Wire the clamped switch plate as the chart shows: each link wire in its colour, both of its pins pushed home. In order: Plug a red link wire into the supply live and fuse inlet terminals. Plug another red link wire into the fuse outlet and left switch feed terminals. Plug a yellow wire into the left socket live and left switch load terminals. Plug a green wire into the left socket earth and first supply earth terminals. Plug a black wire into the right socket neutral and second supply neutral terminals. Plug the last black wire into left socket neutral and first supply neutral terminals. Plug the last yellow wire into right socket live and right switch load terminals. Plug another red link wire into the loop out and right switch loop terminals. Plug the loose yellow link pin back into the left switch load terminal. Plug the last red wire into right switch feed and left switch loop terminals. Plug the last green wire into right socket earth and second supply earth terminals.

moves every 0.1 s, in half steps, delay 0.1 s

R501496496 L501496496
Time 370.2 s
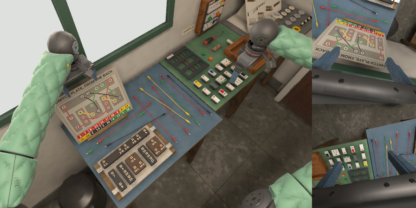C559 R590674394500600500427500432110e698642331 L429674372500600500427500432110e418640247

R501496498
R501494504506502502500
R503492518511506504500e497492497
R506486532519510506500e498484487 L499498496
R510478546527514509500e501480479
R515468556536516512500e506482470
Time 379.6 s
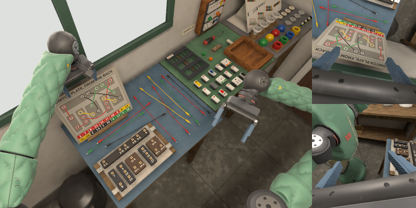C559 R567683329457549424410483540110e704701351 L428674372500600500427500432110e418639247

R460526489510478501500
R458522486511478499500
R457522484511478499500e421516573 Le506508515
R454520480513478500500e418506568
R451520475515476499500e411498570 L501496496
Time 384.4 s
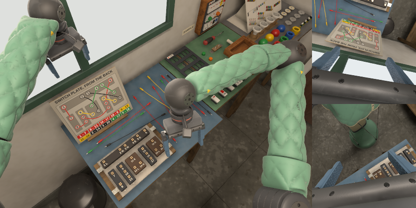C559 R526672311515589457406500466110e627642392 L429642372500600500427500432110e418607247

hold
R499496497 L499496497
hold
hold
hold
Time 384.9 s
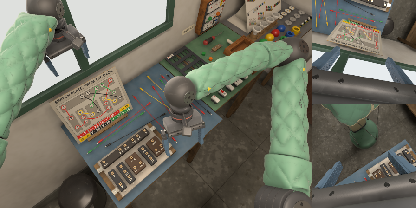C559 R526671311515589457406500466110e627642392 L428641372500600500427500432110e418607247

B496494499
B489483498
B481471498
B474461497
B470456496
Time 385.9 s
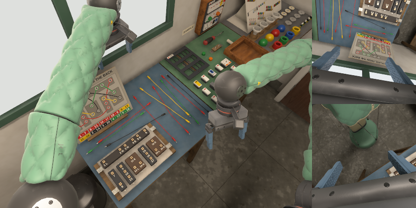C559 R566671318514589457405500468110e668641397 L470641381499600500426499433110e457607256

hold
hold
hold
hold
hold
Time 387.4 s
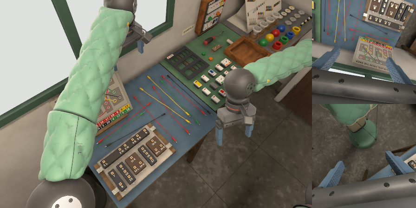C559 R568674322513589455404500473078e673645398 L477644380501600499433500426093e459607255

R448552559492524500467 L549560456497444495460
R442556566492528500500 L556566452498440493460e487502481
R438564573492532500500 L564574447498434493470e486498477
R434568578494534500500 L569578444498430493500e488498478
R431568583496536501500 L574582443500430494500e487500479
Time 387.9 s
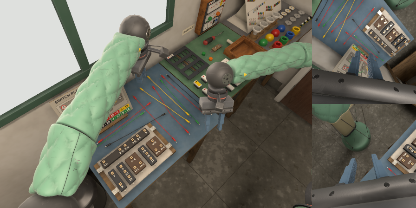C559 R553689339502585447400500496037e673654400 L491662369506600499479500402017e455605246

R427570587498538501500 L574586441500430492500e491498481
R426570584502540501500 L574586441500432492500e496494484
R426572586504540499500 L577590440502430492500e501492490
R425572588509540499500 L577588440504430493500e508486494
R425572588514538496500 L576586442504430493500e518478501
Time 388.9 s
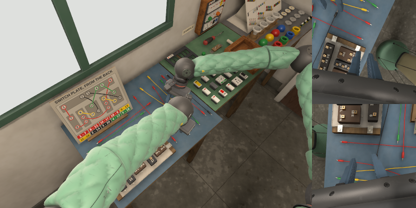C559 R516728385479592468418501557037e651661404 L530709341509598516586500449017e471585242

R436556572523524486500 L567570453507438498500
R445550565521520486500 L559564457507444498500
R451544556517518486500e409500495 L551554463504450499500e652456565
R457532543514516490500 L540544471504458499500e618480557
R467524532511512491500 L530532478504468499500e576498546
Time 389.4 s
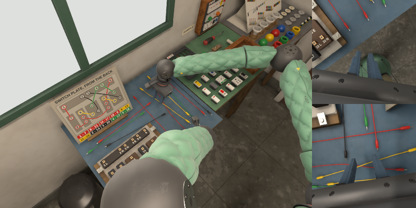C559 R502742403487598486430501572037e631659403 L546727331500597523600501497017e511568256

R480512517 L515518484502480499500e530508532
Le498512520
hold
hold
hold
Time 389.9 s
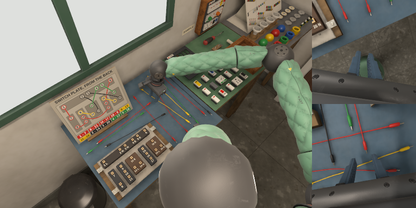C559 R499745406490599490433500574037e627659403 L548730329498597525600500509017e518567259

hold
L501496496
R501496498 L502496494
hold
hold
hold
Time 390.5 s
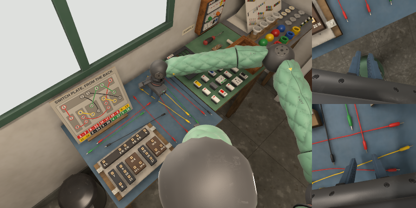C559 R499745406490599490433500574037e627659403 L549730328498597525600500508017e518567259

R490508486
R478522476502498501500
R472532468
R473532471500498500500
R479530475500498500500
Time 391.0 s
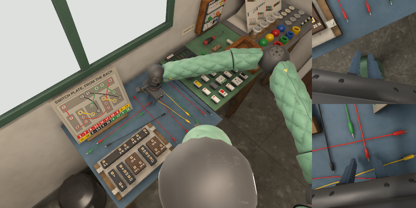C559 R494751401490599491432500574037e622662402 L549730328498597525600500508017e518567259

R486524483500498500500
R494516492
R497508495
R499504496
hold
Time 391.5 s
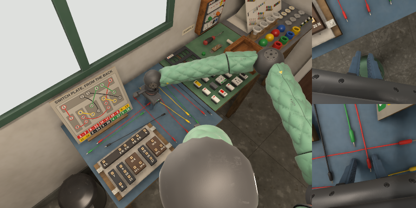C559 R492755400490599490432500573037e619664402 L549730328498597525600500508017e518567259

hold
R499502496
R499500496500500500463
hold
hold
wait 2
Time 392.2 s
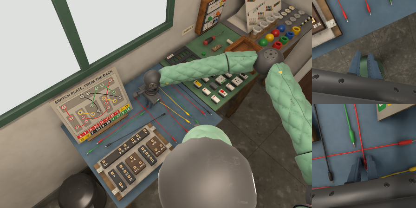C559 R492755400490599491432500573008e619664402 L549730328498597525600500508017e518567259

hold
R501498498
R501488498
R497474495
R486458485
R473446473
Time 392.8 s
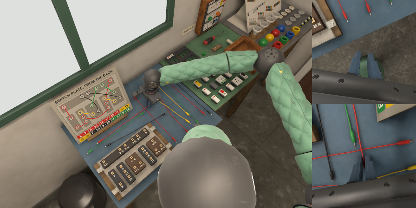C559 R491751399490599490432500573008e619662402 L549730329498597524600500508017e518567259

R459432462502500499500e456472487
R451422456e445468483
R442408449e439464479
R440402444e436464476
R438396441e437460472
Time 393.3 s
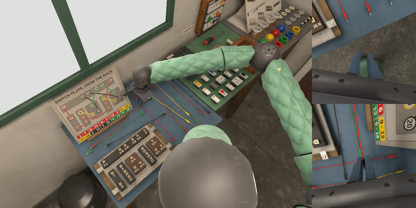C559 R478731388490599491432500573008e608652397 L549730328498597524600500508017e518567259

R437394441500502500500
R437394441498502501500
R435392438
R437396441
R435396440e432462456
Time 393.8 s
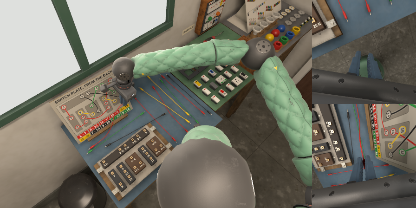C559 R462704373490599490432500574008e593640389 L549730328498597524600500508017e518567259

R433394440499502502500e429458451
R440398442502500501500e431466452
R468406446505490497500e446468458
R502416453508480494500e468468469
R540430464511470491500e498468485
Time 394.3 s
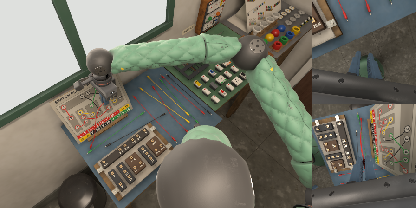C559 R451680360492599492428499569008e582628379 L549730328498597525600500508017e518567259

R570446475514460488500e521472498
R601472491514452490500e552482520
R622490504513446491500e581494537
R633502511511442493500e597508546 L502498499
R636504512508438494500e607514547
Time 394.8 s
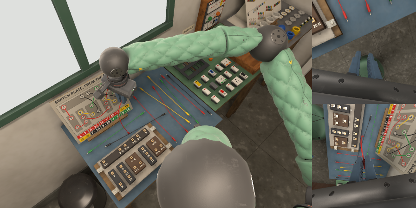C559 R477674358500600503405499532008e600621384 L549730328498597525600500508017e518567259

R633504509501436498500
R634506508494434498500
R634506508490438497500
R626508512487442496500e612550537
R611522528483446495500e599558532
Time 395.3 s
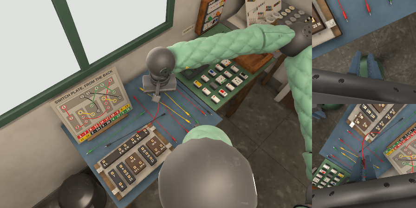C559 R510675361500600499402500478008e631629395 L549730329498597525600500508017e518567259

R587540545481452492500e577564528
R555560567484460491500
R524570579487472494500
R488576586493484496500
R460580588e467548511
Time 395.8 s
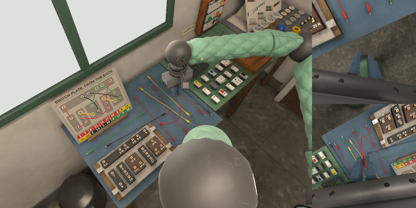C559 R522690379507599487414499450008e643644401 L549730329498597524600500508017e517567259

R442592595e445546508
R436604606e437556508
R435614610e433564507
R439614605e428562503
R445608590
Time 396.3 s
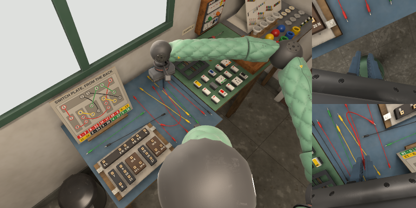C559 R507718406508599487414500449008e628657402 L549730329498597525600500508017e518567259

R456592570
R460586561
R463584558
R465580554
R466574548
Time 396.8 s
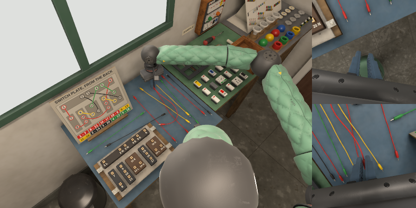C559 R497741423508599487414500449008e615669402 L549730328498597525600500508017e518567259

R473560540
R479548529
R489532515e467524490
R495524503
R499512498
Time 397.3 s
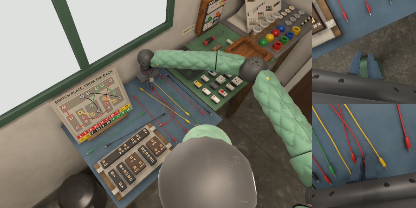C559 R492753430507599488414500449008e608675400 L549730329498597524600500508017e518567259

R499506498
R501500498
hold
hold
hold
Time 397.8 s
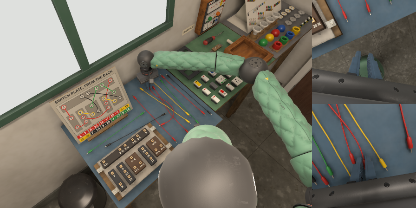C559 R492755430507599488414500449008e608676400 L549730328498597524600500508017e518567259

hold
hold
hold
hold
hold
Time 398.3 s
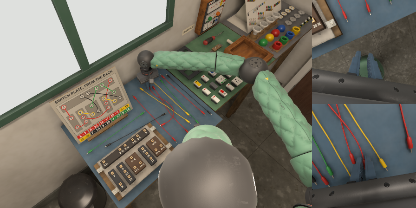C559 R492755430507599488414500449008e608676400 L549730328498597524600500508017e518567259

hold
hold
hold
hold
hold
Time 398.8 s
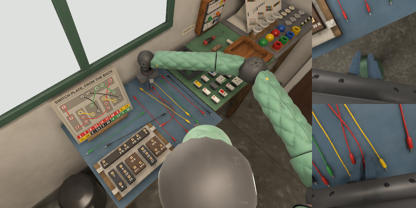C559 R492755430507599488414500449008e608676400 L549730328498597524600500508017e518567259

hold
hold
hold
hold
R501496498500500500510
hold
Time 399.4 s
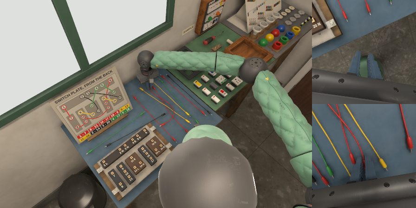C559 R492755430507599488414500449008e608676400 L549730328498597524600500508017e518567259

hold
hold
R499494496
R499488496
R499480498
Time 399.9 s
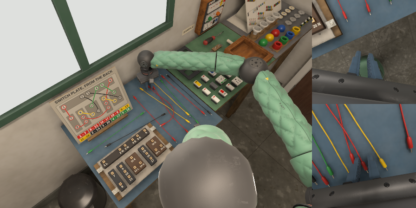C559 R492754429507599488414500449018e608676400 L549730329498597524600500508017e518567259

R501468498
R501456498
R501444496
R499446498506502502500 L496500505498498499500
R498456501515508507500 L489508524492492500500
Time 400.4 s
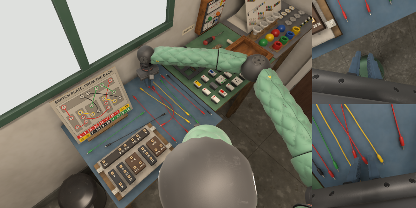C559 R492744430506599489414500450018e610671400 L549730329498597524600500509017e517568259

R496476505524510511500 L476516543484486497500
R495490509531510516500 L470522558478482495500
R493498508536506519500 L467524561476482495500
R494502506538498520500e528488504 L470524564476480495500
R496504505534492519500 L473520561478480495500
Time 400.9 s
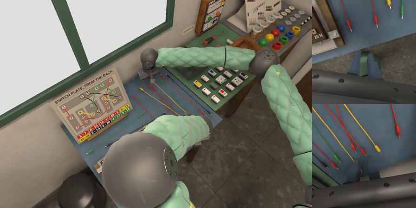C559 R491742432492598516411500455018e619666402 L541736344499600505597499524017e494587269

R497504503528490517500 L476518551482484497500
R498506501521490513500 L480512538487488496500
hold
R497498497504498501500 L495498503
hold
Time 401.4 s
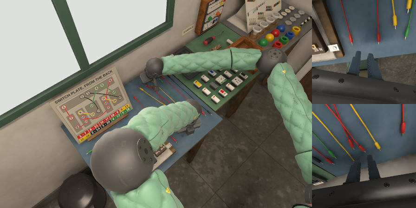C559 R490744433482594530414500449018e623665403 L537739352502600495595500532017e487597275

hold
hold
hold
L501498498
hold
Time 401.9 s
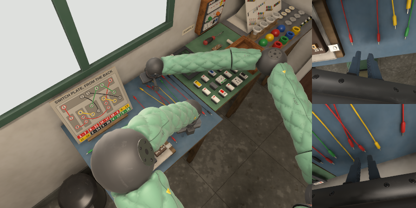C559 R490744433482594530414500449018e623665403 L537739352502600495595500532017e488597275

hold
hold
hold
hold
hold
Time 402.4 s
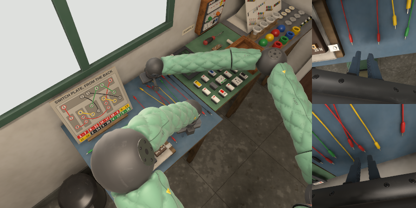C559 R490744433482594530414500449018e623665403 L537739352502600495595500532017e488597275

hold
hold
R505492516504490501500 L516500522494486498497
R510488536505480504500 L535504550487470494500
R514484557503472503500 L552508577482458490500
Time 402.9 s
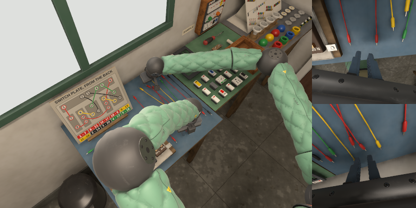C559 R491742437479593531417500444018e626665403 L541739357504600492591500541014e489601280

R516484565502468501500 L559512587479452487500
R514482569499464498500 L562512592479450485500
R514482565495466494500 L559510587482450484500e500612569
R512482556492470491500 L550506576486456485500e493606556
R509484545492476491500 L540504560490464486500
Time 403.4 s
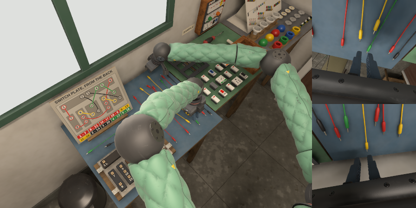C559 R494740454475594521437500422018e628667404 L555743380523595480566501575014e492621295

R505488525495486494500 L525500535495478490500
L511498512
hold
hold
hold
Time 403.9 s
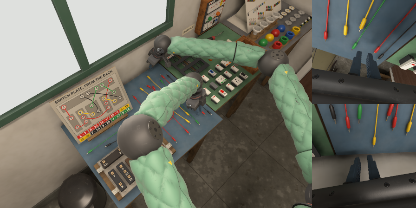C559 R495738458476595517442500419018e627668404 L559743385529594480558500581014e493626298

hold
L499498498
R499498498 L497498497
hold
hold
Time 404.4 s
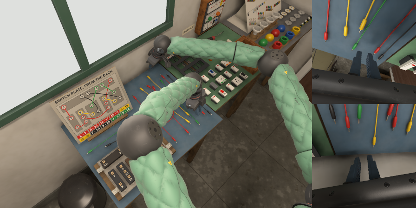C559 R495739458476595517442500419018e627668404 L558744385529594480558500581014e492626298

hold
R503500490501502502500 L490494493502512501503
R506504481505504506500 L476494489501524502500
R506504475 L464494483501536502500
R504502472503502503500 L456492478501544502500
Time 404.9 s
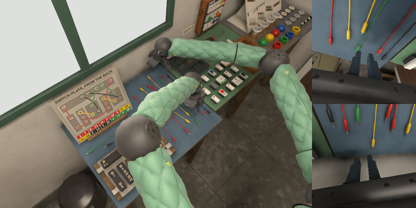C559 R496740455474594520441500420018e630668404 L554743383525594476570500572017e491627297

R499500470501502502500 L447492475501554502500
R497498468501502502500 L443492474503560503500
R497496470 L437492474504566501500
R495498469502500501500 L433490473502568501500e481516494
R493498469 L431492473502570501500
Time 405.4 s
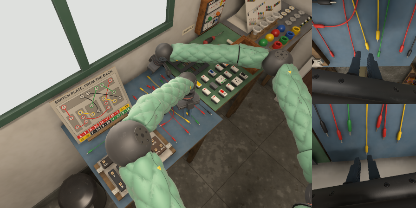C559 R495741448472594521439500420018e632668404 L539742377509595470597500526017e484627294

R493498469 L429490474502570501500
R492498470500498500500 L428490476502570501500
R490500470e480506498 L430490474501570502500
R490502470 L432490477502568501500
R490502470 L434490478500568500500e472506481
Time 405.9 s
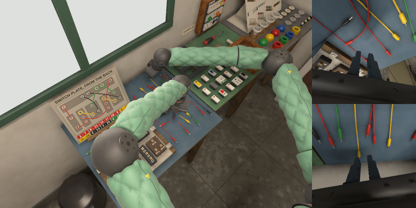C559 R493742441472594521440500420018e631667404 L521740371489595472593500464017e476626287

R492504472500498500500 L437492481500566500500e472506481
R491502474 L443492482502564501500e472506481
R492502479 L446494484502558501500e471508479
R492500479500498500500 L453494483500550500500
R495500482 L462494486500540500500
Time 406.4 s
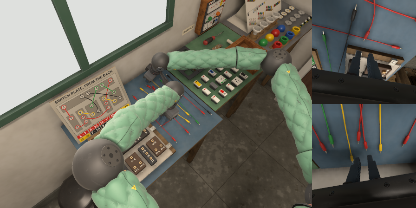C559 R491743435472594521441500419018e630667404 L506739367477596482562500421017e469623279

R496500486 L469494491500532500500
L485496493500518500500
hold
L501496498
hold
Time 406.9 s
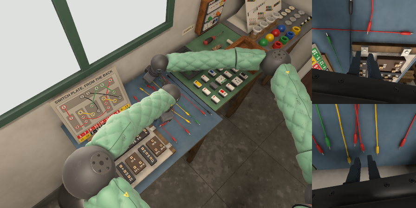C559 R490744434472594521442500419018e629667404 L502739367474596485549500413017e466623276

hold
hold
R501494496
R502494494 L501496496
R501494496
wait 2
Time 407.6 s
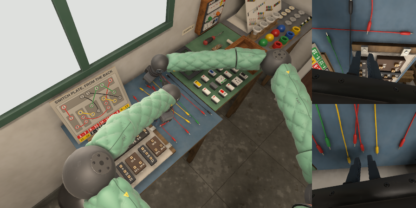C559 R490743434472594521442500419018e629667404 L502738366474596485550500413017e466623276

hold
R501508498512500516500
R501520498524502532500
R505530497529502540500
R501530496528502538500
R501530496522502532500
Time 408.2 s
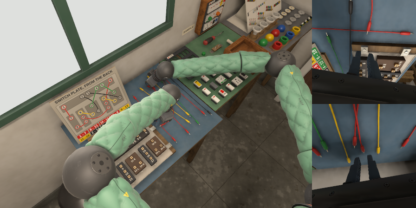C559 R490748434453581535441500420018e640673405 L503738366474596485550500413017e466623276

R498524493516500522500
R499516496509500511500
R499508496
R501500498
R501498498500500500482
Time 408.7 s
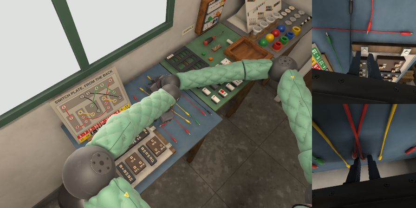C559 R490753433444571542440500420018e643679405 L502738366474596485550500413017e466623275

hold
hold
hold
hold
R499486496
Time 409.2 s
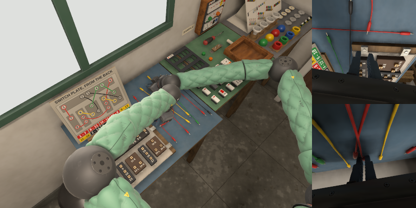C559 R490753434444571542440500420007e643679405 L503738366474596485550500413017e466623276

R501474496
R504464495494504492500 L501498498
R511464493488508484500e469464499 L504498499
R513466491480510475500 L506500500
R518474489476514470500 L508500500499500502500
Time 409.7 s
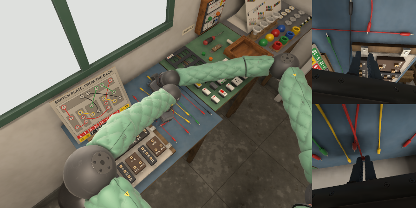C559 R492747433452579539437500423007e641672405 L503739367474596485550500413017e466623276

R521480487469516465500 L508502502
R521482486466518462500 L510504503
R523486486463520464500 L511504504499502502500
R524488484461522463500 L513504504
R526492485461526465500 L513502504499500502500
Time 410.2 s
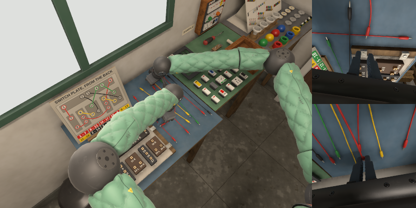C559 R498743430485598516425500434007e630666404 L506740368473595485549500413017e469624279

R522494482459528469500 L510504503499500502500
R524496482460532473500 L510504503499500502500
R524496482461538476500 L511504504499500502500
R525496480464544481500e466526496 L511502504499500502500
R522496477467550486500e480526498 L511500504499500502500
